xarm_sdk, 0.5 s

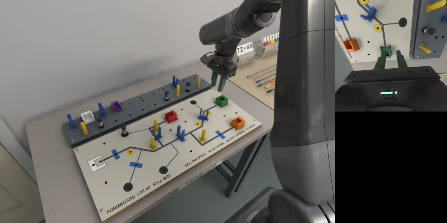R 552 -250 87, 0 0 -100, 100 0 0, 30. Base. Camera 100 306 591, 60 -41 -69, -55 -83 2
arm.set_servo_cartesian([552.1, -250.4, 87.0, -179.8, -0.1, 89.8])
arm.set_gripper_position(233)
base.move(0.0, 0.0, 0.0)

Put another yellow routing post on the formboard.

arm.set_servo_cartesian([659.7, -262.9, 82.2, -180.1, -0.1, 89.8])
base.move(0.0, -0.1, 0.0)
